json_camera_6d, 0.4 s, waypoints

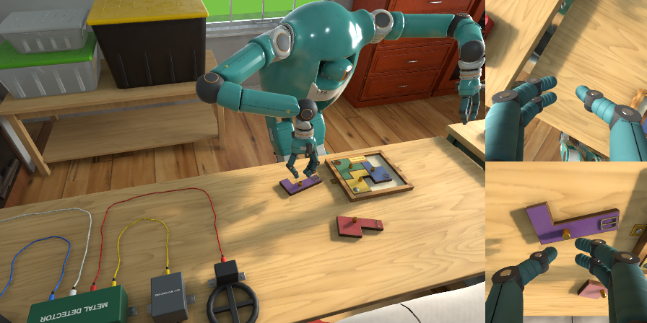R 207 41 1058, 6 85 52, 95 -21 24, 22, tips 0 -20 146, 12 19 146, -12 19 146. L 815 -158 1102, 22 89 39, -75 41 -52, 24, tips 0 21 145, 12 -20 146, -12 -20 146. Base. Camera 1537, 1 -74 -67
{"right": {"position": [0.207, 0.041, 1.058], "rotation": [-0.316, -0.478, 0.820, 0.947, -0.212, 0.242], "gripper": 0.022, "thumb": [0.000, -0.020, 0.146], "index": [0.012, 0.019, 0.146], "middle": [-0.012, 0.019, 0.146]}, "left": {"position": [0.815, -0.158, 1.102], "rotation": [0.629, 0.176, -0.757, -0.745, 0.413, -0.523], "gripper": 0.024, "thumb": [0.000, 0.021, 0.145], "index": [0.012, -0.020, 0.146], "middle": [-0.012, -0.020, 0.146]}, "base": [0.000, 0.000, 0.000]}

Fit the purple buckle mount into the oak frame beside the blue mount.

{"right": {"position": [0.205, 0.074, 1.088], "rotation": [-0.311, -0.641, 0.702, 0.951, -0.207, 0.231], "gripper": 0.023, "thumb": [0.000, -0.020, 0.145], "index": [0.012, 0.019, 0.146], "middle": [-0.012, 0.020, 0.146]}, "left": {"position": [0.815, -0.158, 1.102], "rotation": [0.629, 0.176, -0.757, -0.745, 0.414, -0.523], "gripper": 0.024, "thumb": [0.000, 0.021, 0.146], "index": [0.012, -0.020, 0.147], "middle": [-0.012, -0.020, 0.146]}, "base": [0.000, 0.000, 0.000]}
